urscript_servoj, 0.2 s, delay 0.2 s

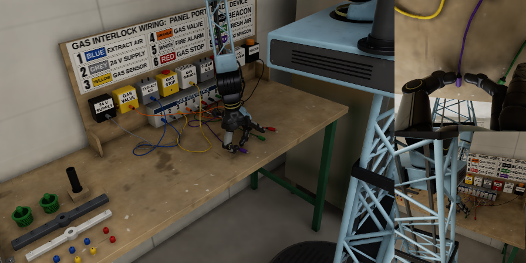R joints 3 75 9 122 47 -18 40, 436 30 14, -8 -7 -99, 9 -99 7, 14, tips 0 -19 158, 30 123 158, 0 18 160, -30 125 157. Torso joints 831. Base. Camera -261 834 757, 65 -55 -53, -69 -72 -9
servoj([0.0494, 1.3112, 0.1561, 2.1346, 0.8152, -0.3126, 0.6982])
rq_move(232)
set_thumb([0.000, -0.019, 0.158])
set_index([0.030, 0.123, 0.158])
set_middle([0.000, 0.018, 0.160])
set_ring([-0.030, 0.125, 0.157])
set_torso([0.831])
set_base([0.000, 0.000, 0.0000])

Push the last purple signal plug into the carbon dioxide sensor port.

servoj([0.0573, 1.3334, 0.1628, 2.1202, 0.8044, -0.3260, 0.7017])
rq_move(233)
set_index([0.030, 0.126, 0.156])
set_base([0.000, 0.000, 0.0003])
